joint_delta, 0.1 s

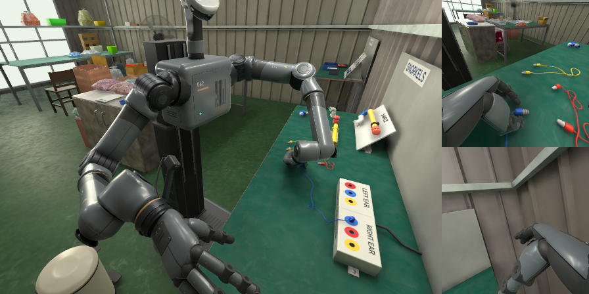R joints -14 45 31 103 -102 35 -154, 556 -455 243, 69 50 -52, 70 -64 32, 96, tips 17 -13 122, 29 106 123, 6 107 125, -18 107 121. L joints 84 38 -109 78 -85 97 56, 463 209 14, 28 56 -78, 95 -25 17, 13, tips 17 -26 124, 25 -67 125, 6 -44 75, -13 -40 67. Torso joints 630. Base. Camera 651 -610 559, -53 67 -51, 79 62 0

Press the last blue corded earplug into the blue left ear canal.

R501500499500499500501500t500500500 L499499500498500498498499t500497500i500502500m500499500r500500500 B500500500
